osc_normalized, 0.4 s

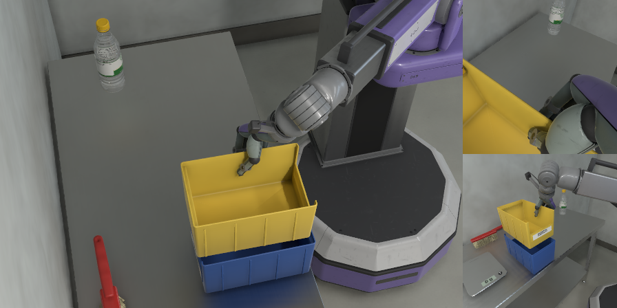R 420 -544 221, 34 -38 -86, -94 -21 -27, 0, tips 16 43 119, 21 57 121, 5 55 122, -12 53 119, -28 55 107. Camera 1300 -773 1450, -59 14 -79, 23 97 0

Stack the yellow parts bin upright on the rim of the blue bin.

[0.013, 0.003, -0.122, -0.011, -0.032, -0.021, 1.00, 0.000, 0.000, 0.000, 0.000, 0.000, 0.000, 0.005, -0.014, -0.008, 0.000, 0.000, 0.000, 0.000, 0.000, 0.000]
